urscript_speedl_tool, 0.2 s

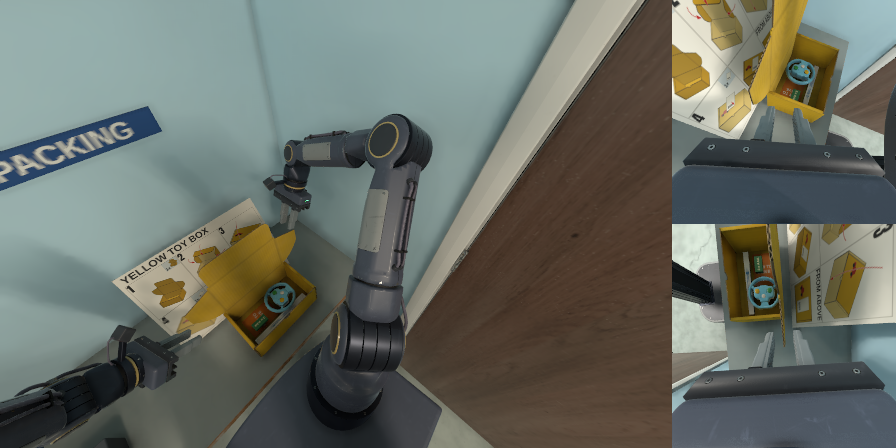R -154 572 505, -26 92 -30, -76 0 65, 27. L -354 626 175, 34 67 65, 91 -7 -41, 26. Base. Camera 827, 0 75 66, 100 0 0

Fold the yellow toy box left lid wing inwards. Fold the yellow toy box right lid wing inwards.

speedl(in_tool([0.000, 0.000, 0.000, 0.00, 0.00, 0.00]), a=5) # right
rq_move(193) # right
speedl(in_tool([-0.003, -0.176, -0.041, -0.50, 0.27, 0.72]), a=5) # left
rq_move(196) # left
set_base([0.000, 0.000, 0.00])
